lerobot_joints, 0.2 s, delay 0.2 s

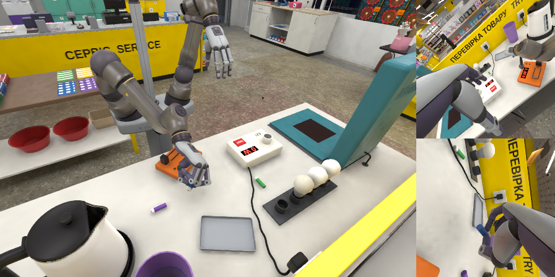R joints -11 48 93 -127 36 78, 738 -149 67, 41 -53 -74, 88 44 17, 0, tips 18 38 113, 24 63 114, 6 32 85, -11 29 75. L joints -38 4 102 -39 57 41, 444 132 306, 0 0 -100, -99 14 0, 106, tips 17 12 136, 28 -115 137, 5 -116 138, -18 -116 134. Camera 1084 -318 600, -63 43 -64, 54 84 2
{"right_j1.pos": -11.0, "right_j2.pos": 48.5, "right_j3.pos": 93.0, "right_j4.pos": -127.1, "right_j5.pos": 36.4, "right_j6.pos": 77.7, "right_grip.pos": 0, "right_thumb_x.pos": 17.6, "right_thumb_y.pos": 38.0, "right_thumb_z.pos": 113.1, "right_index_x.pos": 24.1, "right_index_y.pos": 62.7, "right_index_z.pos": 114.1, "right_middle_x.pos": 5.5, "right_middle_y.pos": 32.4, "right_middle_z.pos": 84.8, "right_ring_x.pos": -11.0, "right_ring_y.pos": 28.8, "right_ring_z.pos": 74.8, "left_j1.pos": -38.3, "left_j2.pos": 4.5, "left_j3.pos": 101.6, "left_j4.pos": -38.7, "left_j5.pos": 56.6, "left_j6.pos": 40.5, "left_grip.pos": 100, "left_thumb_x.pos": 16.5, "left_thumb_y.pos": 12.1, "left_thumb_z.pos": 135.8, "left_index_x.pos": 28.4, "left_index_y.pos": -114.9, "left_index_z.pos": 137.3, "left_middle_x.pos": 5.5, "left_middle_y.pos": -115.6, "left_middle_z.pos": 137.8, "left_ring_x.pos": -17.6, "left_ring_y.pos": -116.0, "left_ring_z.pos": 133.8}

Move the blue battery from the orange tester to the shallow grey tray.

{"right_j1.pos": -8.1, "right_j2.pos": 63.8, "right_j3.pos": 63.6, "right_j4.pos": -118.9, "right_j5.pos": 27.0, "right_j6.pos": 60.1, "right_grip.pos": 0, "right_thumb_x.pos": 17.6, "right_thumb_y.pos": 40.9, "right_thumb_z.pos": 111.0, "right_index_x.pos": 24.2, "right_index_y.pos": 60.1, "right_index_z.pos": 113.0, "right_middle_x.pos": 5.5, "right_middle_y.pos": 32.2, "right_middle_z.pos": 83.3, "right_ring_x.pos": -11.0, "right_ring_y.pos": 28.8, "right_ring_z.pos": 72.8, "left_j1.pos": -38.3, "left_j2.pos": 4.5, "left_j3.pos": 101.5, "left_j4.pos": -38.6, "left_j5.pos": 56.7, "left_j6.pos": 40.4, "left_grip.pos": 100, "left_thumb_x.pos": 16.5, "left_thumb_y.pos": 12.1, "left_thumb_z.pos": 135.8, "left_index_x.pos": 28.4, "left_index_y.pos": -114.9, "left_index_z.pos": 137.3, "left_middle_x.pos": 5.5, "left_middle_y.pos": -115.6, "left_middle_z.pos": 137.8, "left_ring_x.pos": -17.6, "left_ring_y.pos": -116.0, "left_ring_z.pos": 133.8}
